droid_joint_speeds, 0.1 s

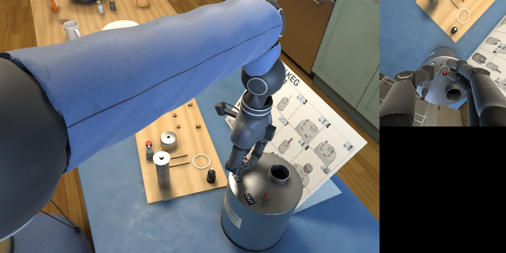R joints 112 33 -119 88 -73 19 101, 864 -252 243, 0 0 -100, 74 67 0, 14, tips 0 -18 176, 15 17 177, -15 20 178. Torso joints 784. Base. Camera 651 -658 845, 13 67 -73, 98 -19 0

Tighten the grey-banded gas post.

[-0.14, 0.01, 0.23, -0.07, -0.22, -0.09, 1.53, 1.00, 0.000, 0.000, 0.000, 0.000, 0.000, 0.000, 0.000, 0.000, 0.000, 0.001, 0.000, 0.000, 0.00]
